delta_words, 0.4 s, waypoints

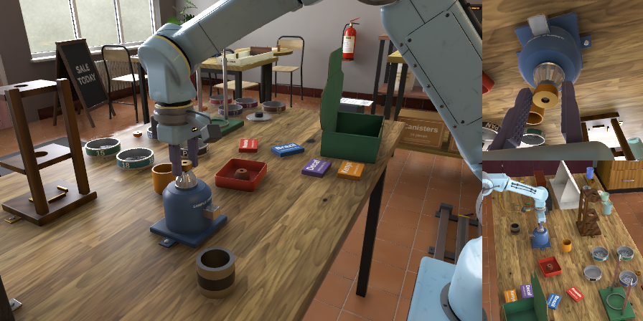R -114 266 600, -1 100 -1, -51 -1 -86, 36. Camera 401, 0 39 92, 100 1 0

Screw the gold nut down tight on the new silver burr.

R right 15 up 1 near 1 ccw 51 tipleft 1
